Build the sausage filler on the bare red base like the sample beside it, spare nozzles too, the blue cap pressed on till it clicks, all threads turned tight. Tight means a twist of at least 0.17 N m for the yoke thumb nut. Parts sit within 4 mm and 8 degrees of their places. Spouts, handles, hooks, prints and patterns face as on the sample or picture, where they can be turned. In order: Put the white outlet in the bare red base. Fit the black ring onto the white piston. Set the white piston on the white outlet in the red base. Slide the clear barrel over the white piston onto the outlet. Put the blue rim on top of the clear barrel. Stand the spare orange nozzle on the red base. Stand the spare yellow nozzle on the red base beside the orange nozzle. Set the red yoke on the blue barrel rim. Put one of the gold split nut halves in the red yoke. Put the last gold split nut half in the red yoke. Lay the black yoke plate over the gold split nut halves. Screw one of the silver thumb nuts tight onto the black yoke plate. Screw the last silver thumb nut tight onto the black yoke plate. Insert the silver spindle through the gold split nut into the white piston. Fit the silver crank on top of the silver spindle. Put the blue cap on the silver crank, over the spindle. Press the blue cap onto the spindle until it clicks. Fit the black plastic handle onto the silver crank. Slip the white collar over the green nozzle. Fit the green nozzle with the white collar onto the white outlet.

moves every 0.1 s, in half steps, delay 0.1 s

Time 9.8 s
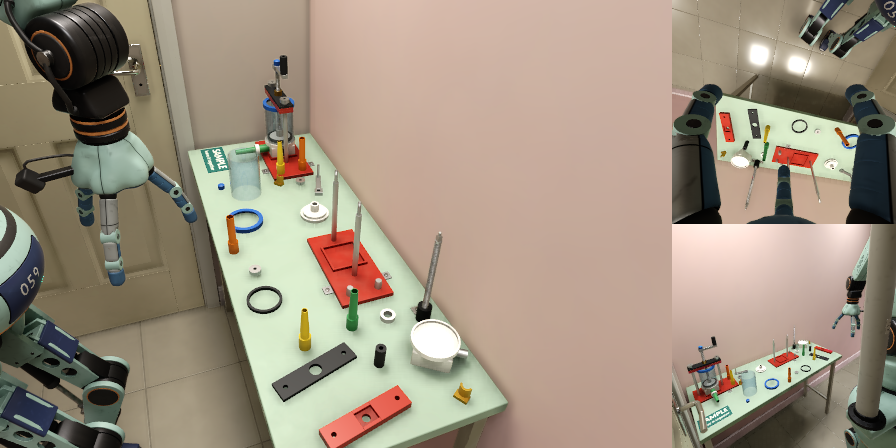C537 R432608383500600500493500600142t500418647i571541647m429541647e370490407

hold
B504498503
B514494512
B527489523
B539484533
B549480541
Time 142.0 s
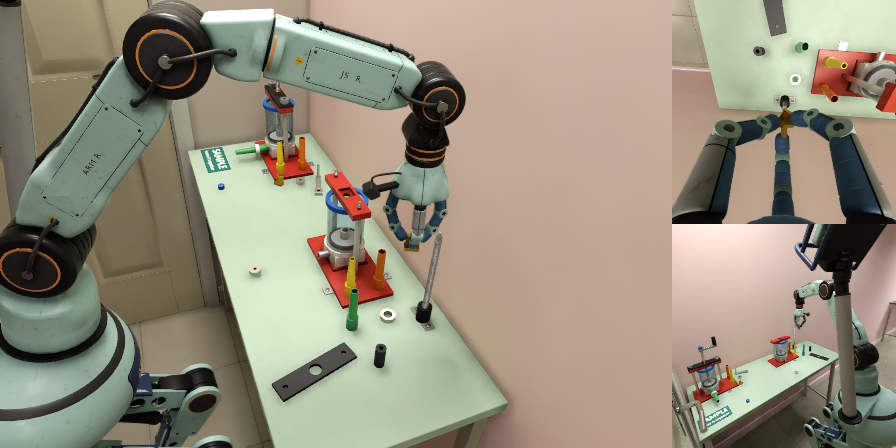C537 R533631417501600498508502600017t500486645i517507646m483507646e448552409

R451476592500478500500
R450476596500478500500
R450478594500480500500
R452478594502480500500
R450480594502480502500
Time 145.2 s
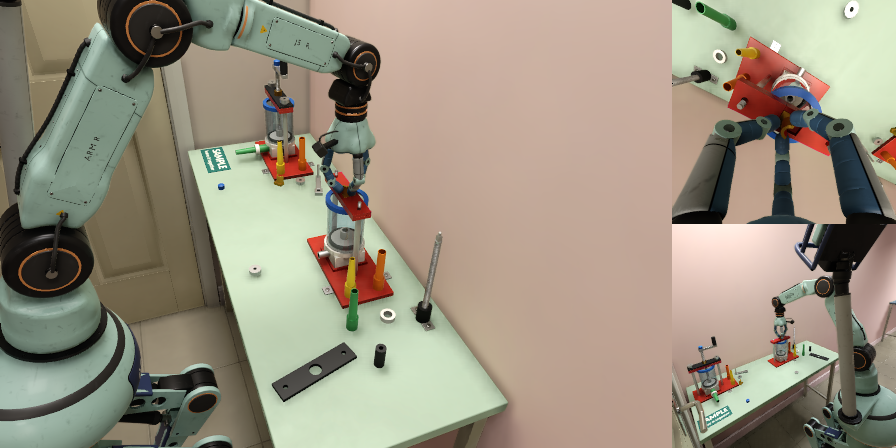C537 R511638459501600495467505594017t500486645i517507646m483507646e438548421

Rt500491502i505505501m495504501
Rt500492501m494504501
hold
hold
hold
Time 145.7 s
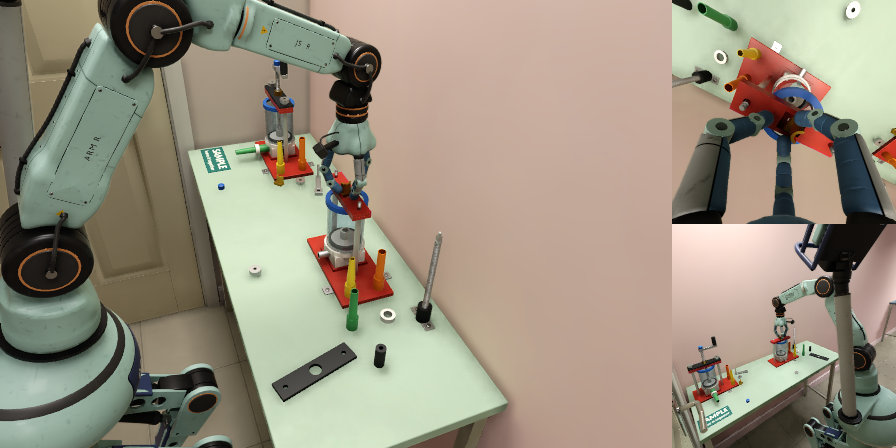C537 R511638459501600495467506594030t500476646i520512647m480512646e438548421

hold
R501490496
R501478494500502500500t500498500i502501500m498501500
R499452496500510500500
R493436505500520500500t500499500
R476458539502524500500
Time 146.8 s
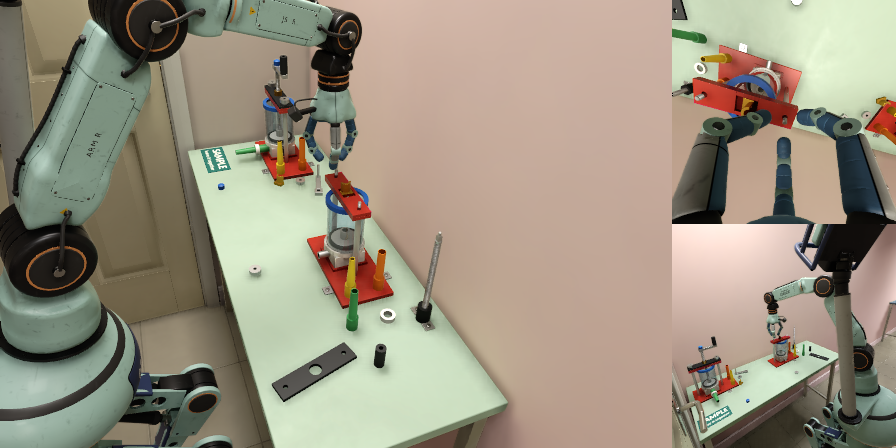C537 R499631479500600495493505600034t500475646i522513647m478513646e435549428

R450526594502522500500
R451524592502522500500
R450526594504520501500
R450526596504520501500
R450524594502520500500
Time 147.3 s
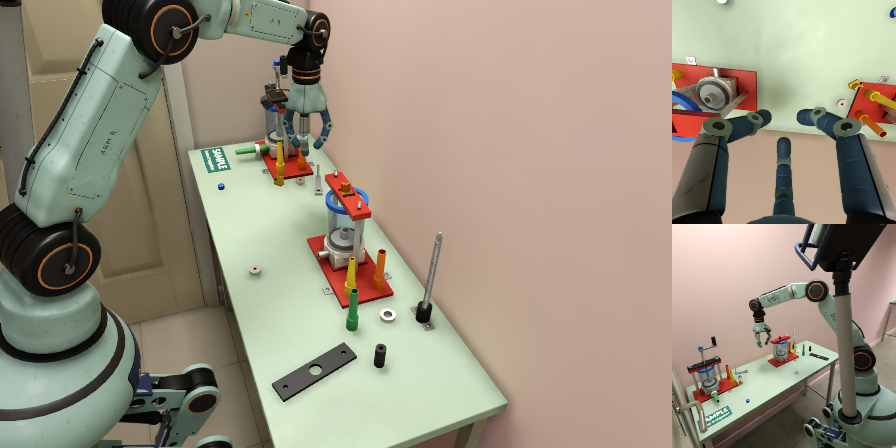C537 R486638505499600497512503599034t500475646i522513647m478513646e435555441

R450524594502520500500
R452526594504520499500
R453530592504522499500
R456546585502524500500
R461564573502524500500
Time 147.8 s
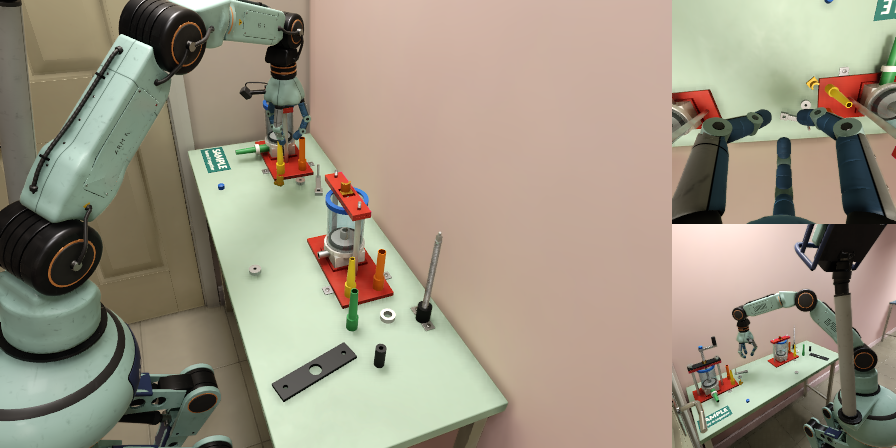C537 R472645530500600498532502595034t500475646i522513647m478513646e433567457

R475584549504524499500
R486598524504522499500
R495602507502520500500
R500596502502518500500
R502566500502512498500
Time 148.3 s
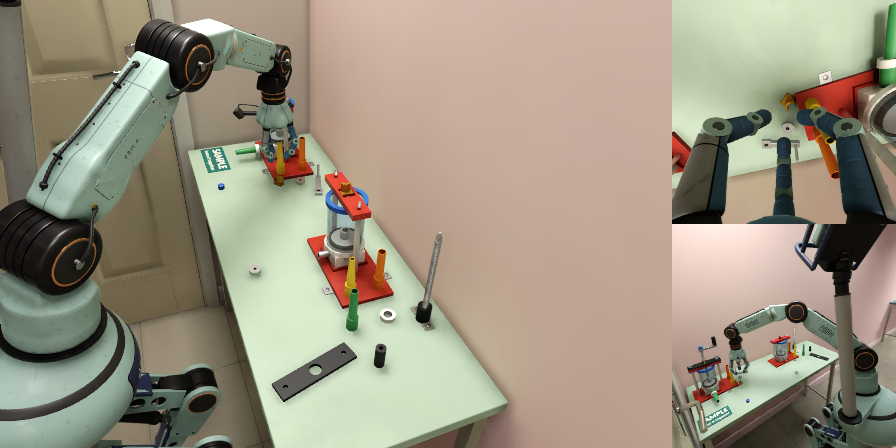C537 R467669539500600499551501586034t500475646i522513647m478513646e435577466

R500536498
R500514500
hold
hold
hold
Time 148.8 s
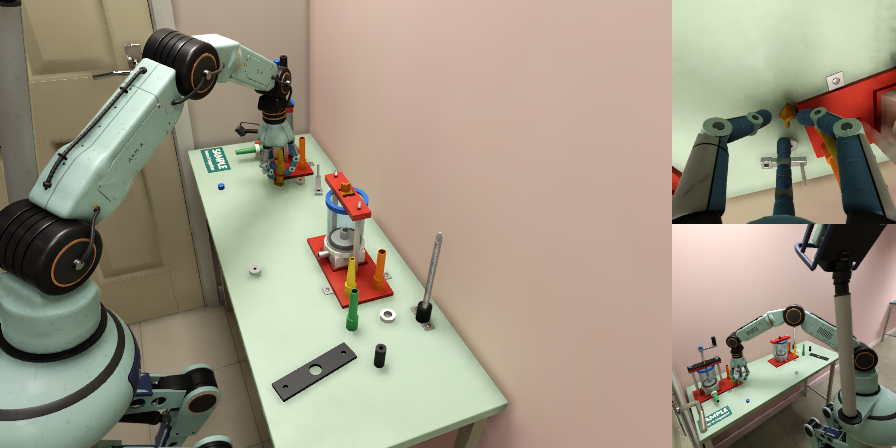C537 R468677539500600500554500584034t500475646i522513647m478513646e435579466

R500506500
R500512502500500502500
R500518502
R500522502
R500520500
R500512500
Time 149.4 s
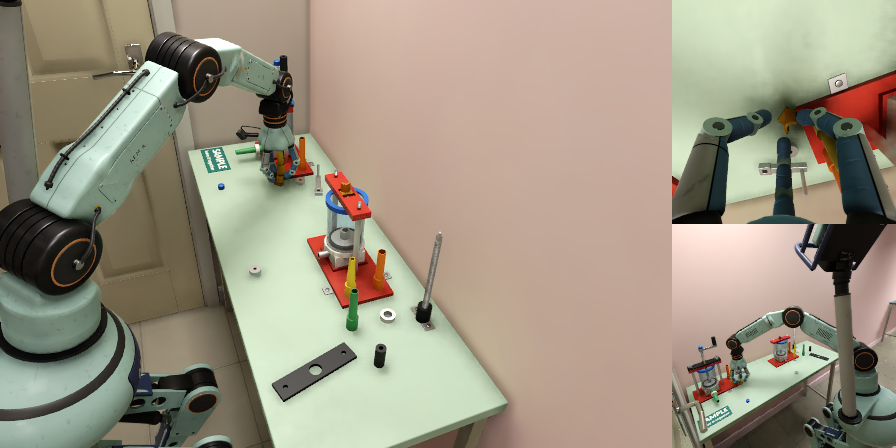C537 R467681540500600500554500584034t500475646i522513647m478513646e436582468

R500506500
hold
hold
Rt500505500i496497500m504498500
hold
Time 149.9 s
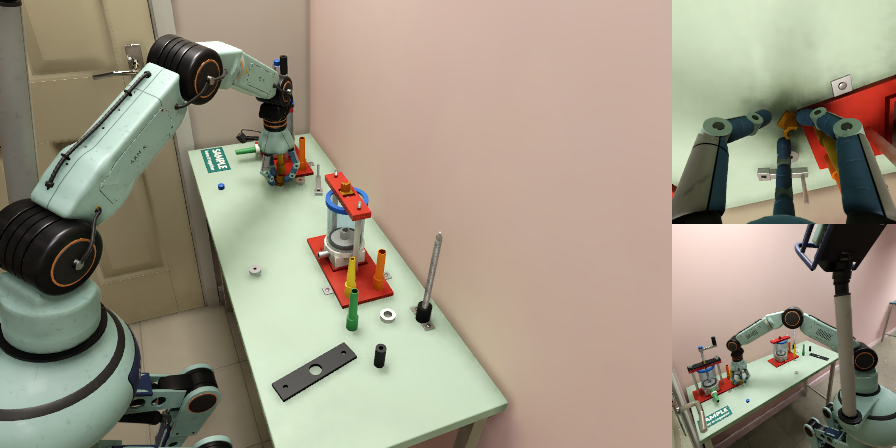C537 R467682540500600500554500584033t500476646i522512647m478512646e436582468

Ri496497500
Rt500505500i495498500m504498500
Ri496498500m504498500
Rt500501499i497499499m502499499
Rt500502498i495497497m505497497
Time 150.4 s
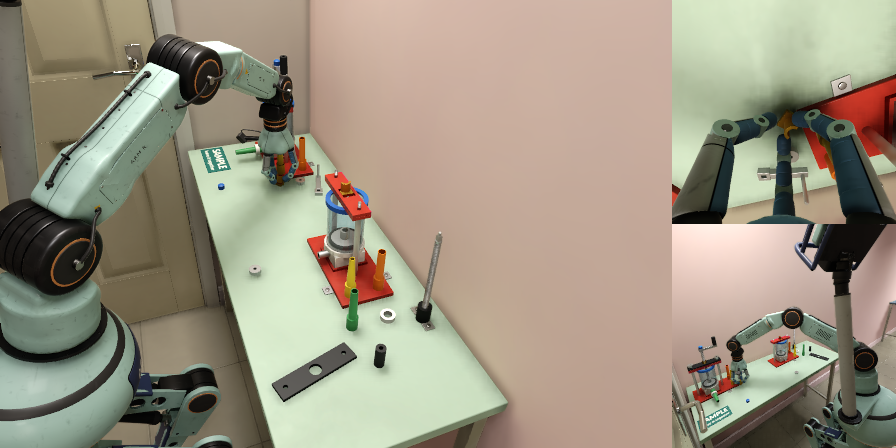C537 R467682540500600500554500584021t500483646i517509647m483510647e436582468

hold
Rt500504499i494497497m506497498
Ri494498498
hold
hold
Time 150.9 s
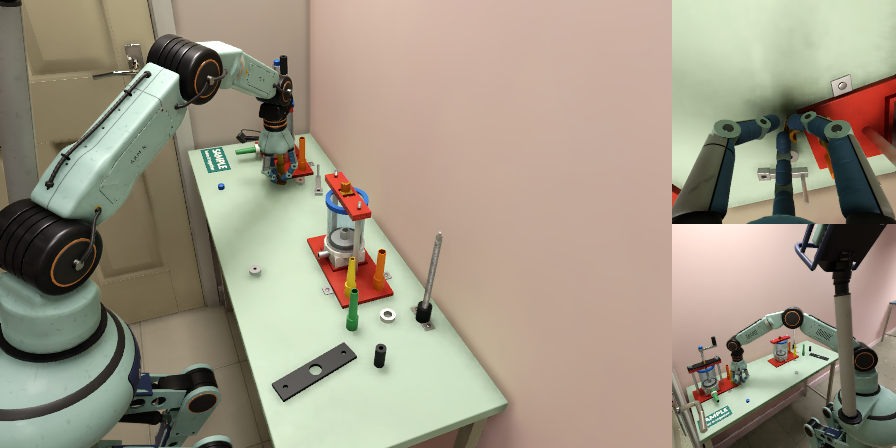C537 R467682540500600500554500584010t500486645i511506644m488507644e436582468

hold
Rt500497502i504503503m497502503
hold
Rt500497502m497502502
hold
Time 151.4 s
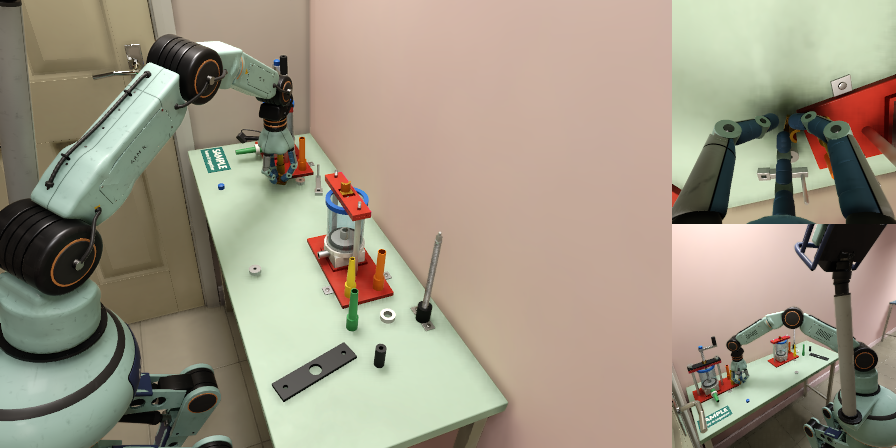C537 R467682540500600500554500584017t500484647i514508647m485508647e436582468

Rt500494500i506503500m495503500
Rt500491500i508504500m493504500
Ri507504500
Rt500496500
hold
hold
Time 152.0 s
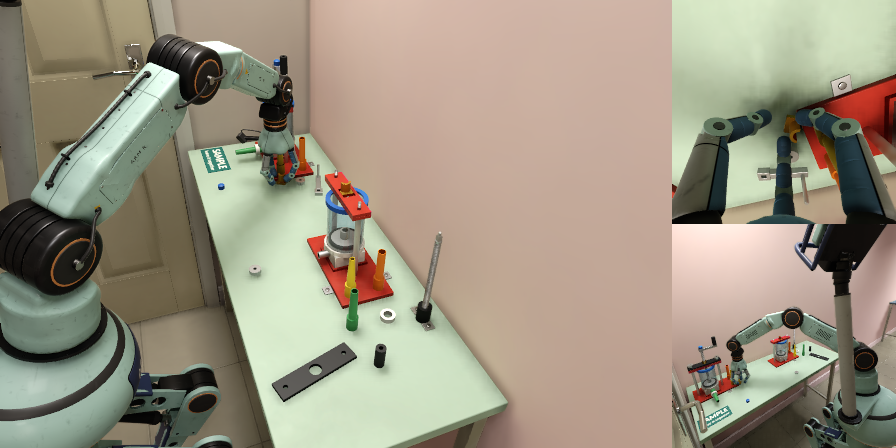C537 R467682540500600500554500584034t500475647i522513647m478512647e436582468

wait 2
R500492500
R500482498
R500470498
R500464500
R502478500
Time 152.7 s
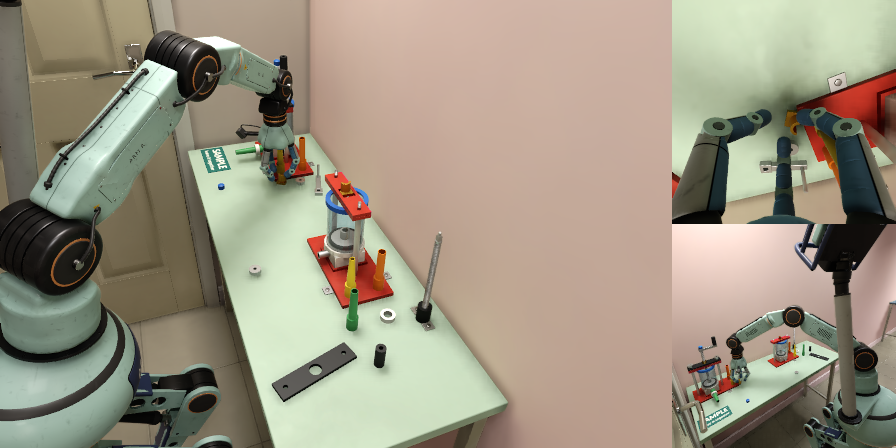C537 R468676540500600500554500584034t500475647i522513647m478512647e435579467

R500500500
R500508500
R500504500
hold
hold
R502498502500492500500
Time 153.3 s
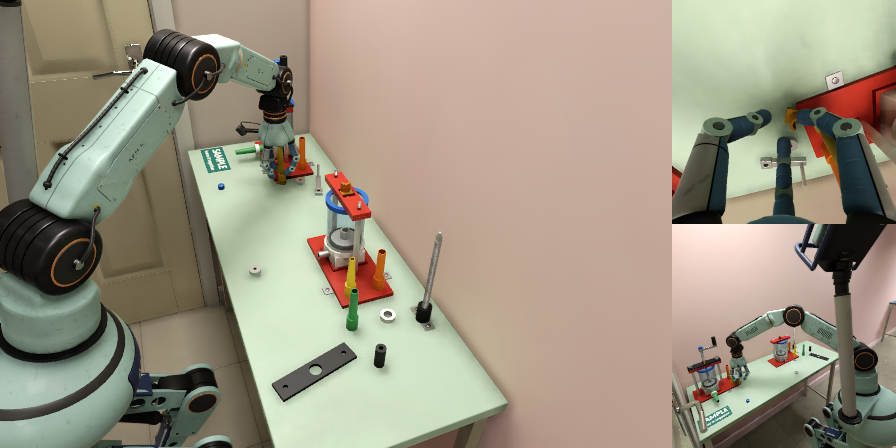C537 R468677540500600500554500584034t500475647i522513647m478512647e435579467

R504496503500482498500
R507498505500466498500
R509500505500454500500
R507502505500460500500
R504504503500474500500
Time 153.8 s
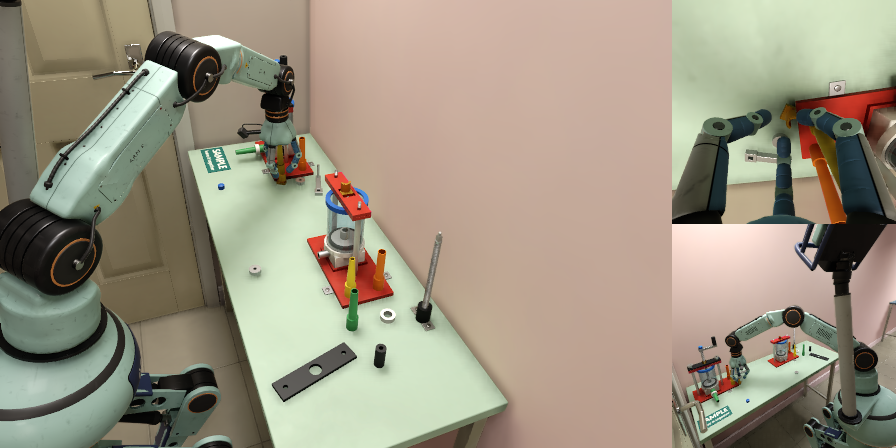C537 R469676541500600500527500596034t500475647i522513647m478512647e436581467

R502504502500488500500
hold
R500500500
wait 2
R500506500
R500512500
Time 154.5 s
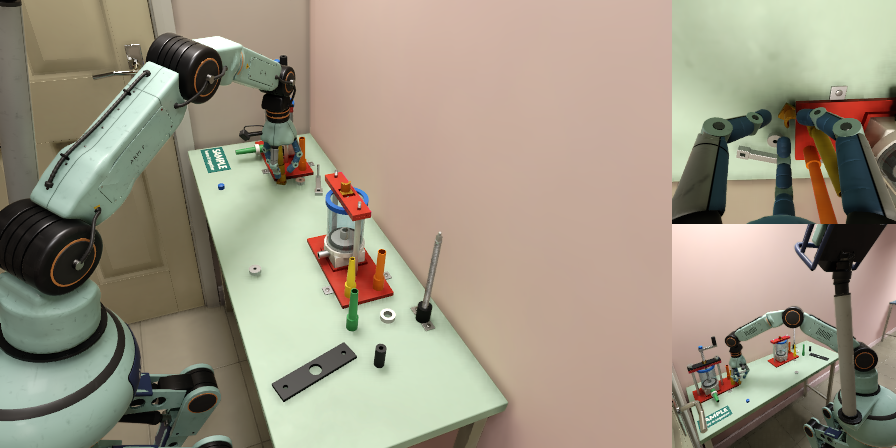C537 R470677541500600500522500598034t500475647i522513647m478512647e436581468

R500520500
R500522500
R500520500
R500512500
R500506500
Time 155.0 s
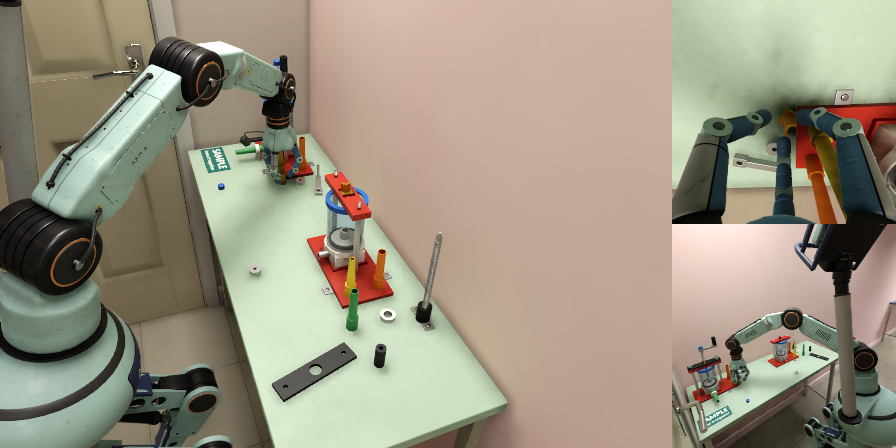C537 R470682541500600500522500598034t500475647i522513647m478512647e437584469

hold
Rt500505500i495497500m505497500
R500500500500500502500
Rt500505500
Rt500501499i498499499m502499499
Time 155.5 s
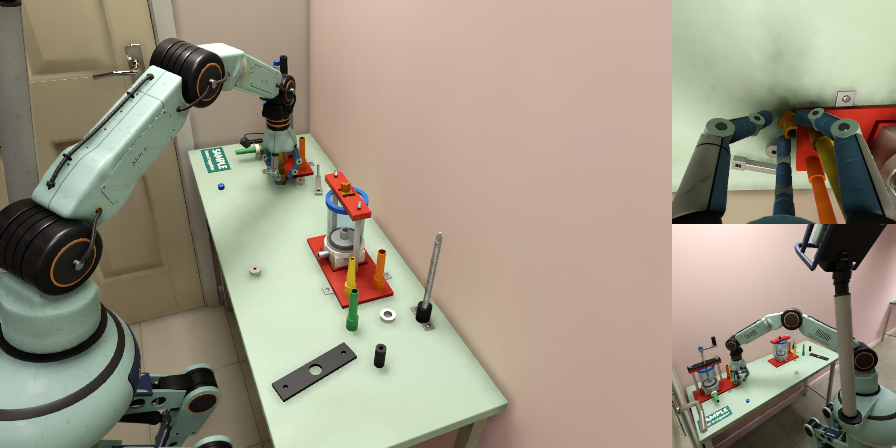C537 R469682541499600500522500598026t500479647i518511647m482510647e437584469

Rt500503499i495497498m505497498
Rt500503498i494497497m506497497
hold
Rt500502499
Rt500501500
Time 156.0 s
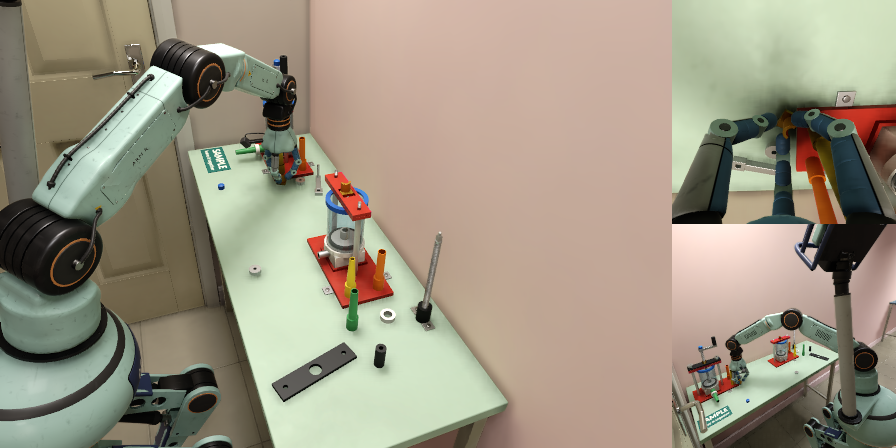C537 R469682541499600500522500598020t500483645i517508646m484508646e437584469

hold
hold
hold
Rt500501500m503499499
hold
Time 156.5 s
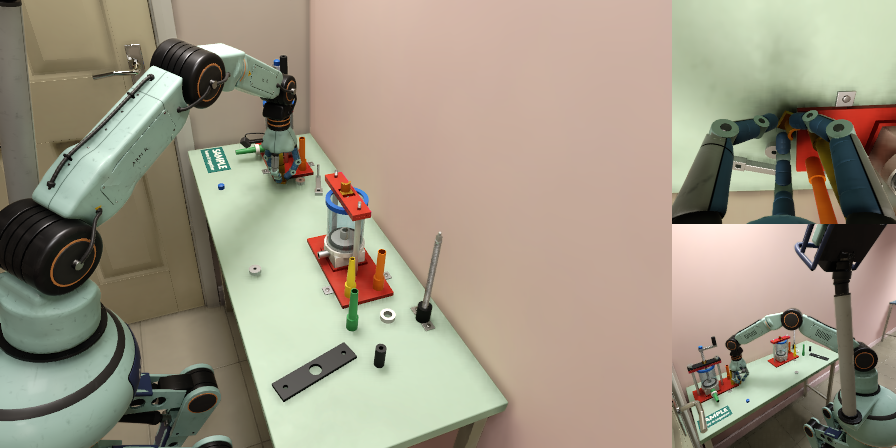C537 R469682541499600500522500598016t500484645i514507645m486507645e437584469

Ri497499499
hold
hold
Rm503499499
Rt500501500
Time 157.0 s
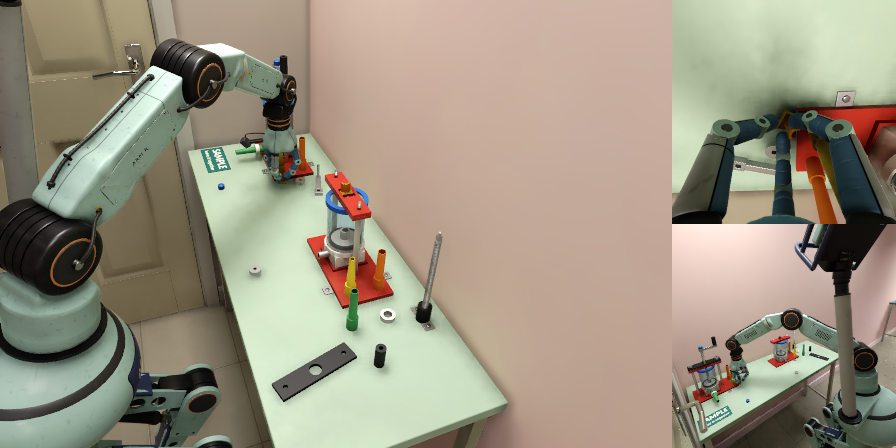C537 R469682541499600500522500598013t500484645i513507644m487506644e437584469

Ri499500500m502500500
Rt500497501i504503502m496503502
Rt500500501i500500501m500501501
Rt500501500i498499500m502499500
hold
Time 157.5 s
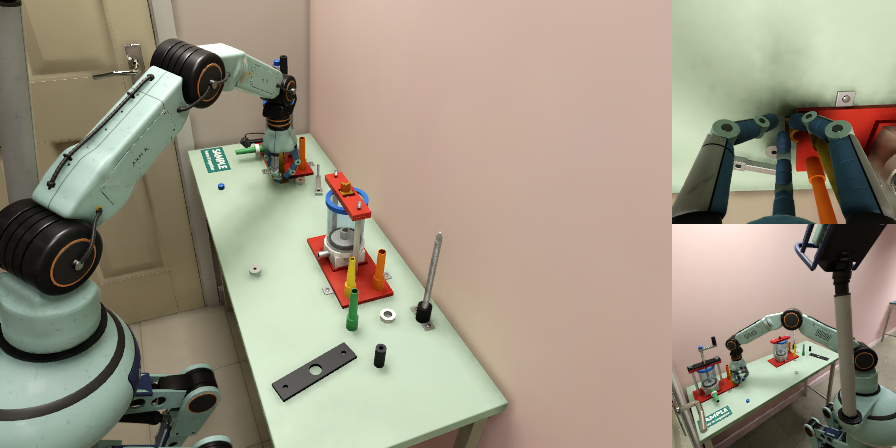C537 R469682541499600500522500598015t500484646i513508645m487507645e437584469

Rt500499501i502501502m498501502
Rt500492501i509505502m491505502
R498496498
R499492496
R499494496m497502500
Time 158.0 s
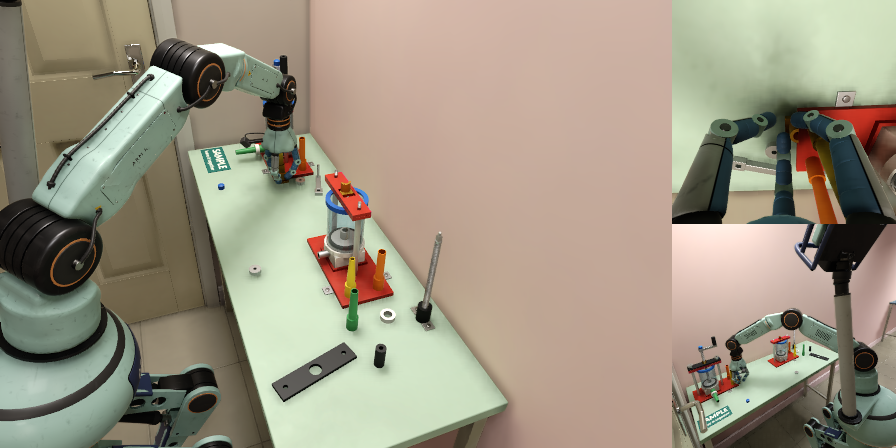C537 R469682541499600500522500598026t500478646i518510647m482510647e437583468

hold
hold
hold
R502492500t500498500i502501500m498501500
R502484502502494498500
R503482505504470499500t500498500
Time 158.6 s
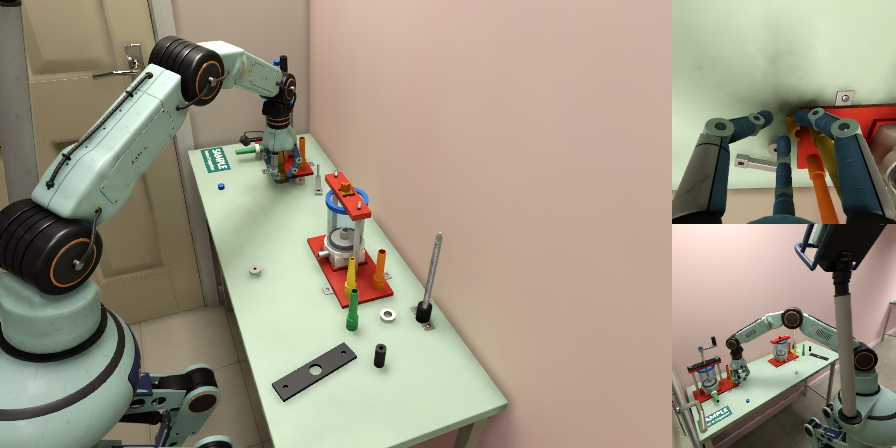C537 R469679541500600501520499598032t500476646i521512647m479512647e436582468

R507486507506446499500
R509488509510436499500
R509488509510438501500
R507492507506454501500
R503496507504470501500
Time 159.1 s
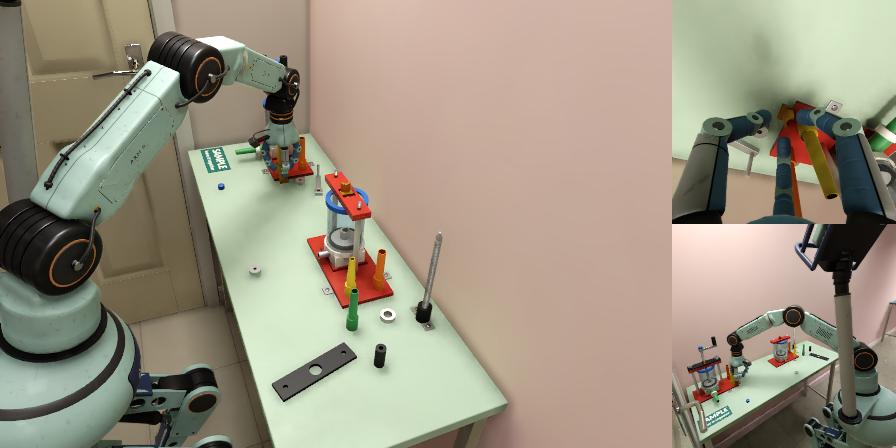C537 R471676543498600507471492595034t500475646i522512647m478512647e438581466

R501498504502486500500
R500500500
hold
hold
R500506500
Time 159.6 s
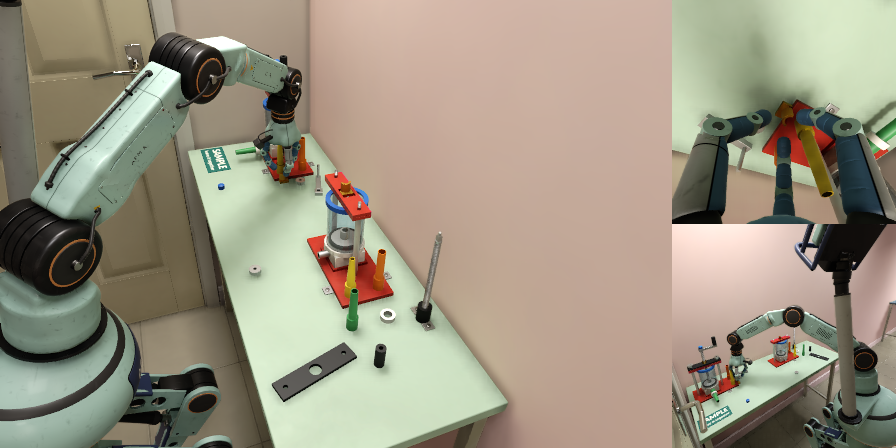C537 R471676543497600508465492593034t500475646i522512647m478512647e438581466

R500514500502502500500
R500524500
R500528500500502500500
R500522502
R500514502
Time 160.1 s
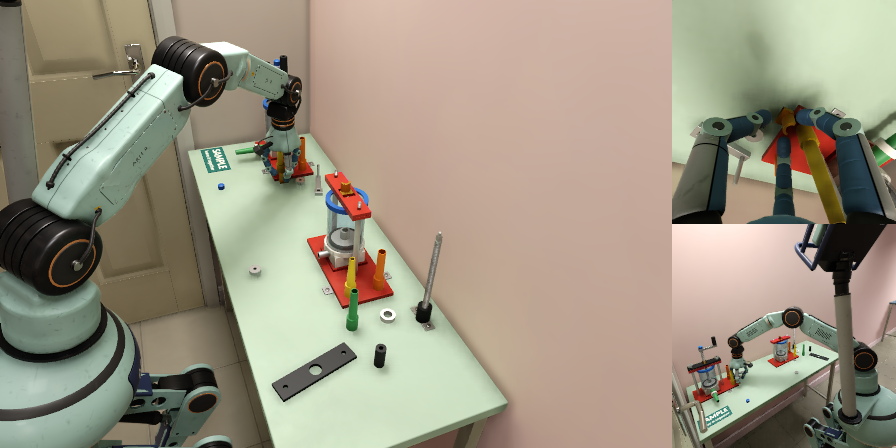C537 R471682543497600508466491594034t500475646i522512647m478512647e438583467

R500506500
hold
hold
Rt500504500i495498500m505498500
hold
Rt500504500i495497500m505498500
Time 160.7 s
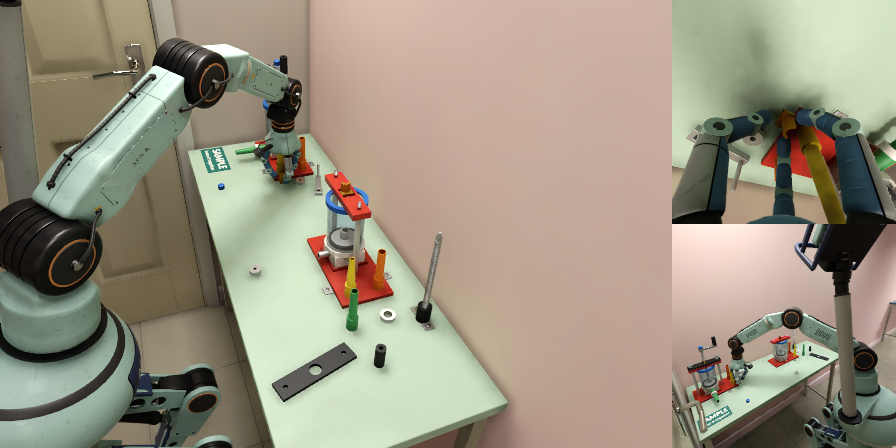C537 R471682543497600508466491594028t500478646i519511647m481511647e438583467

Rt500504500i496497500m504497500
Rt500501500i498499499m502499499
Rt500503499i494497497m506497497
Rm506497497
Rt500504498i493497497m507497497
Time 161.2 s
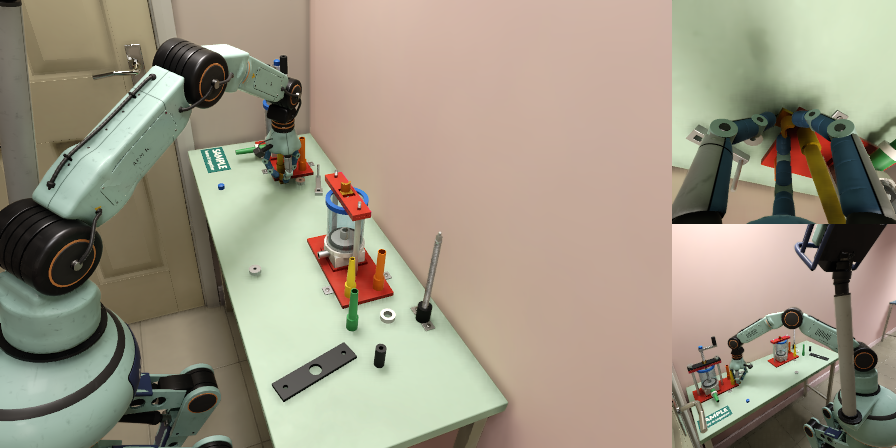C537 R471682543497600508466491594021t500482646i517508646m483509646e438583467

Rt500503499
hold
hold
hold
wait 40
R500492500
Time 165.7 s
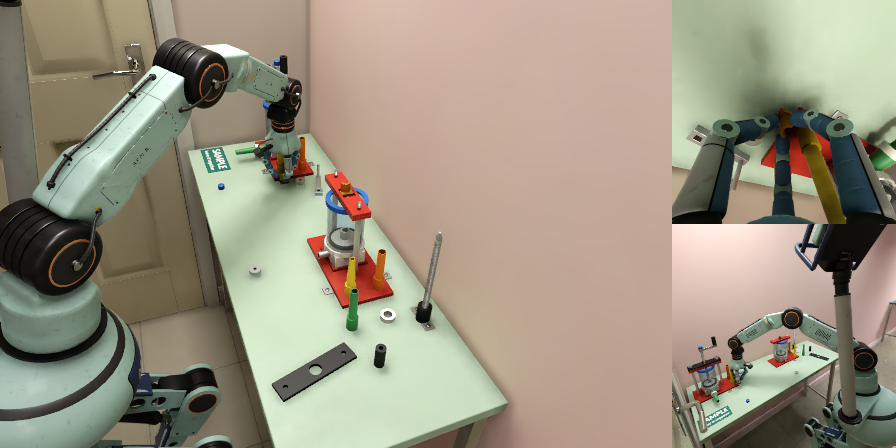C537 R471682543497600508466491594018t500485645i517507646m483508646e438583467

R503484496500504500500
R508472483500520500500
R517460464500540500500
R526450445500560500500
R532444432500574502500
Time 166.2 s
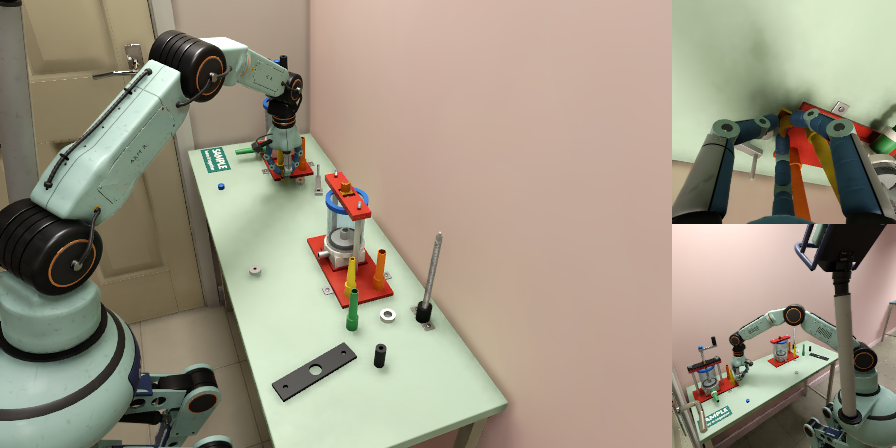C537 R474675538499600509487491599018t500485645i517507646m483508646e438575461

R534442428498582502500
R535442426498582500500
R533442428498580500500
R534442428498582502500
R534442428498582502500
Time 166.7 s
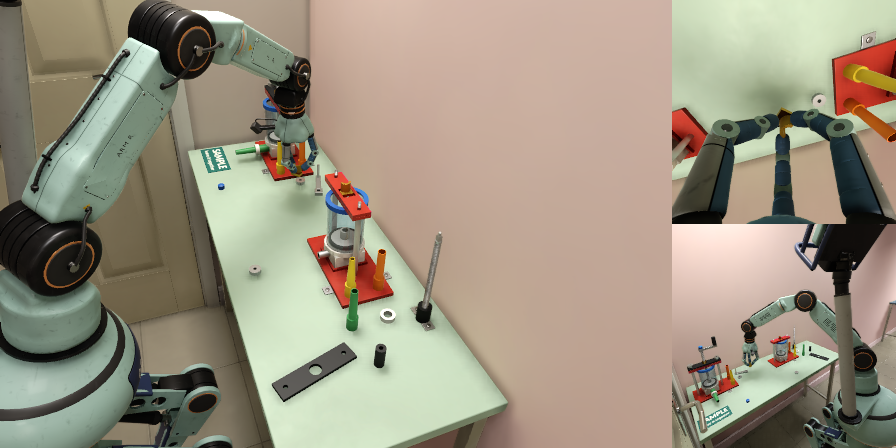C537 R483660518505600507558491581018t500485645i517507646m483508646e437560446

R534442428498582502500
R534442428498582502500
R537442426498584502500
R537442426498584500500
R534442430498582500500
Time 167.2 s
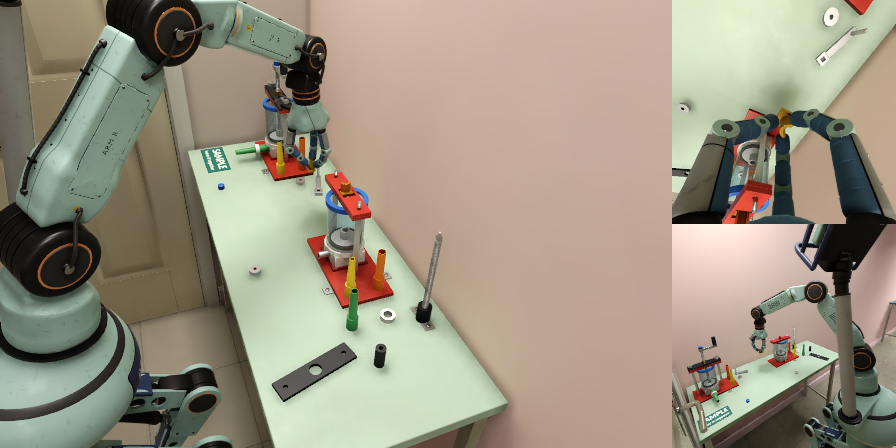C537 R493644499507600501598493517018t500485645i517507646m483508646e436552434

R536442428500584502500
R536444428500582502500
R537444424500578502500
R537446422500578502500
R532468430500580502500
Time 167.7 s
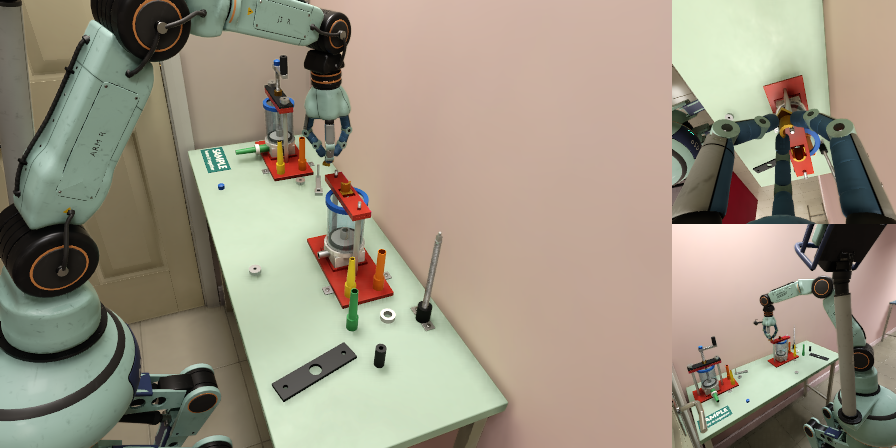C537 R503628479504600497583495445018t500485645i517507646m483508646e435548425

R526494445498580500500
R518524462498572500500
R510544475500560502500
R506540485500536500500
R503524490
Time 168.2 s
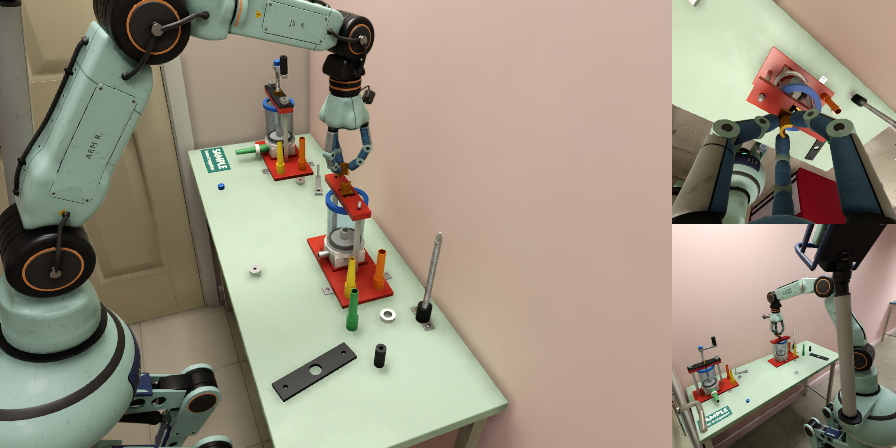C537 R508632467500600495533495406018t500485645i517507646m483508646e438549423

R501510496
hold
hold
hold
R500498498
R503500494
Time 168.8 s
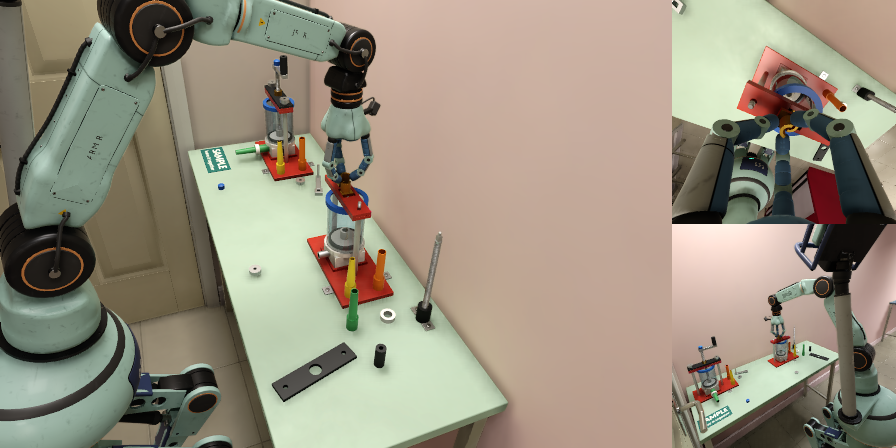C537 R509634466501600495531495405018t500485645i517507646m483508646e438549423

R504500488500500502500
R504500486
R504500488502498500500
R503500492
R503500496500500500500
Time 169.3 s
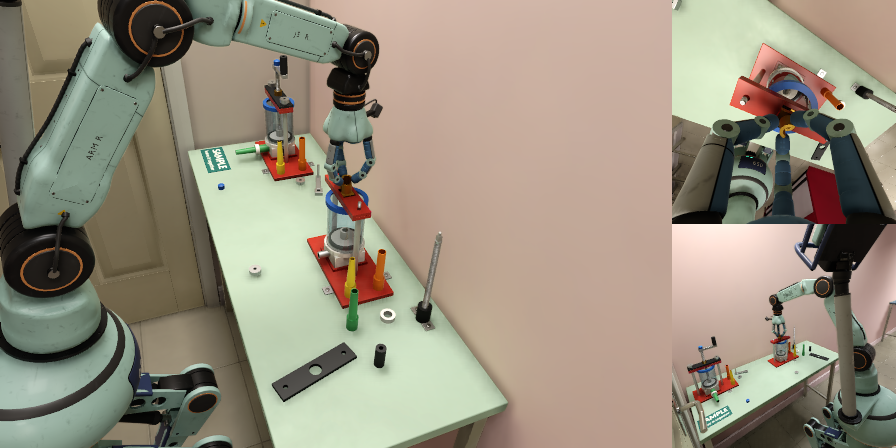C537 R509634463500600496532496405018t500485645i517507646m483508646e438548422

hold
hold
hold
R498500500
R498502500
R500504500
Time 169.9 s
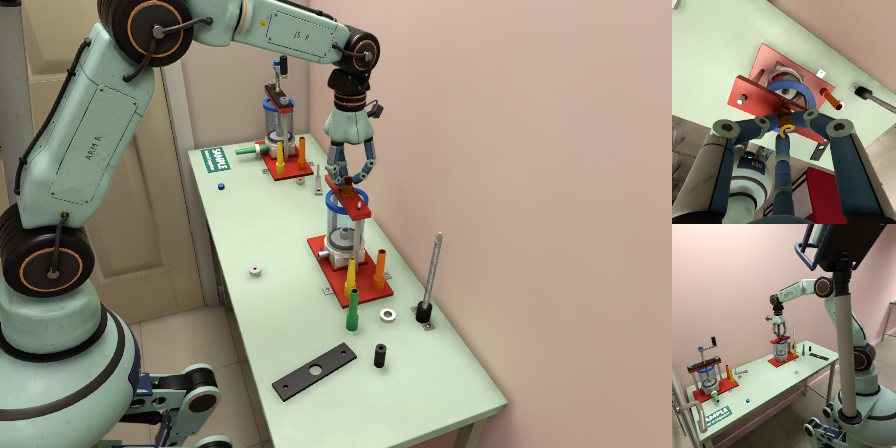C537 R510634463500600495532496405018t500485645i517507646m483508646e438548422

R500506500
R500506498
R500508500
R500508500
R500508500
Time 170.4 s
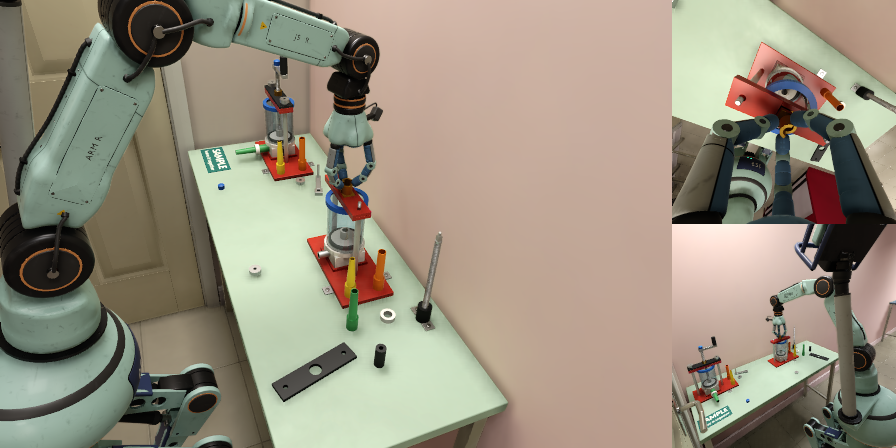C537 R510636463500600495532496405018t500485645i517507646m483508646e438549422

R500508500
R500510500
R500510500
R500500500i496498499m504498499
hold
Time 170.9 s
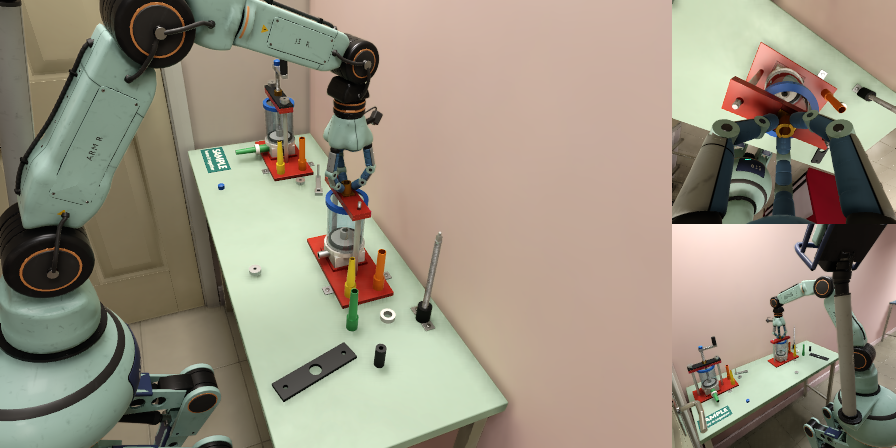C537 R510638463500600495532495405017t500484645i515508645m485508645e439549422

hold
hold
Rm504497498
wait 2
R499500504i498499499m502499499
R497500506t500499500i501500500m500501500
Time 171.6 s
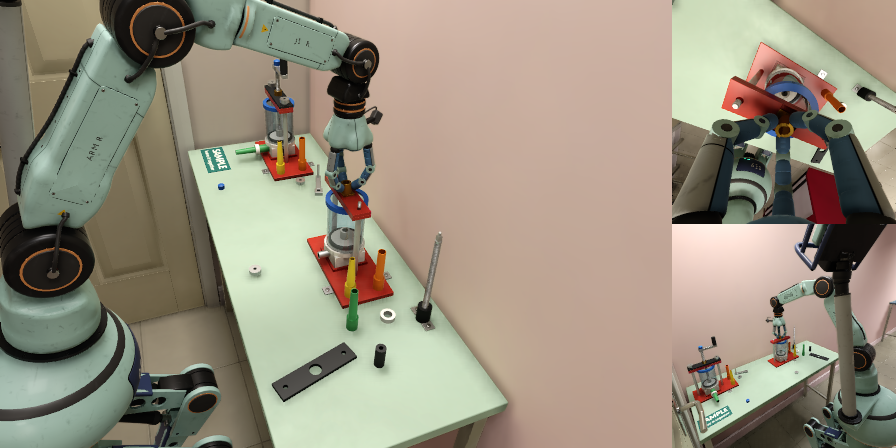C537 R510637463500600495532496405017t500484645i515507646m485507646e439549422

Rt500497500i503502500m498502500
R500500502t500496500i504502500m496502500
hold
hold
Rt500499500i501501500m499501500
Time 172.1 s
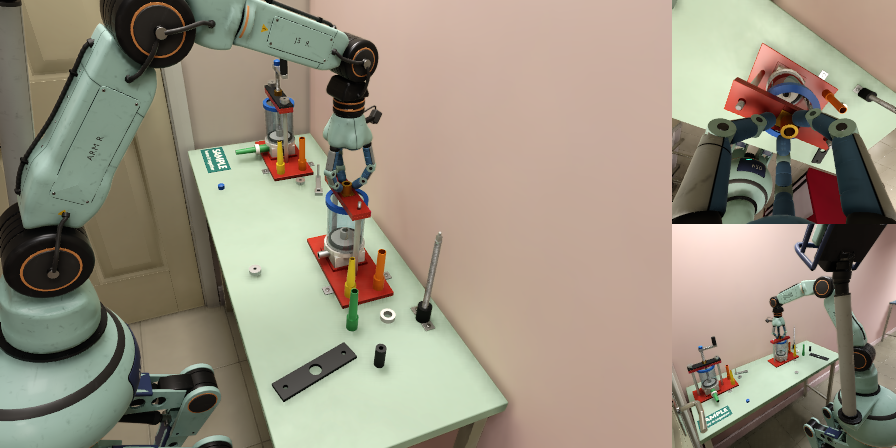C537 R509637464500600495532496405026t500480645i519510646m481510646e439549423

Rt500498501i501502500m499501500
Rt500497501
Rm499501500
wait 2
R500496502
R498490502
R497482504
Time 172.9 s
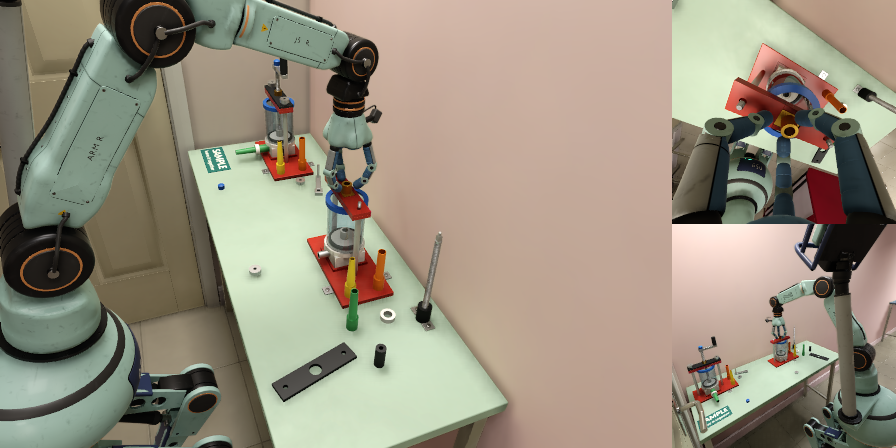C537 R509636464500600495532496405030t500477646i520511646m480511646e438549422

R499474506
R499476504
R500484502
R500492502
hold
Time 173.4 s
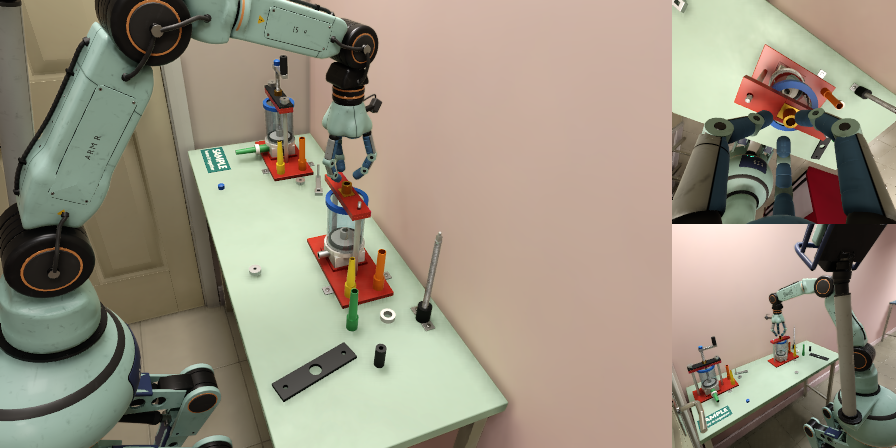C537 R509631465500600495532496405030t500477646i520511646m480511646e437548422

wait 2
Rt500497502i503502502m498502502
Rt500483505i515509505m486509505
Rt500462505i533519505m467519505
Rt500451500i544525500m456525500
Rt500456496i538522496m461522496
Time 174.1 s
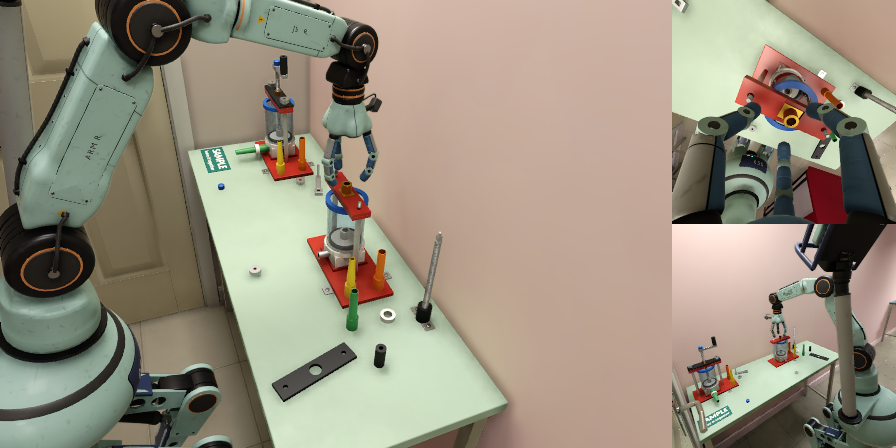C537 R509632465500600495532496405094t500443652i547527652m453527652e437548422

Rt500475495m476514494
Rt500489497
hold
hold
hold
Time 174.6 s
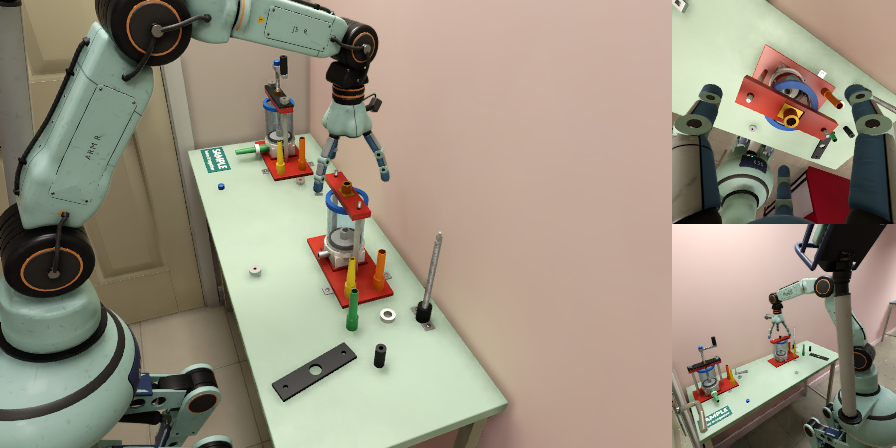C537 R509632465500600495532496405142t500418647i570540647m429541647e437548422

R500488500
R499480496500504500500t500506500i495498499m505497500
R496482471504518501500t500513500i490494499m511494500
R494490443510534501500
R492502416514540502500t500509499i491495499m510495499
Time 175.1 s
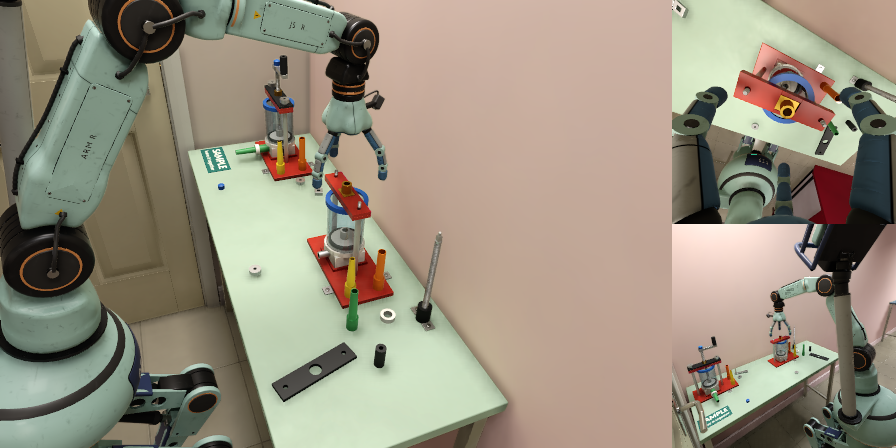C537 R508628459499600499519499402127t500428647i562536647m438536647e434545418

R488516399514542502500t500506500i490494500m510494500
R485522393514546500500t500506500i489494500m510494500
R485522393514550498500t500506500i489494500m511494500
R485522391515552496500t500507500i489494500m510494500
R485524393513550496500t500507500i489494500m510494500
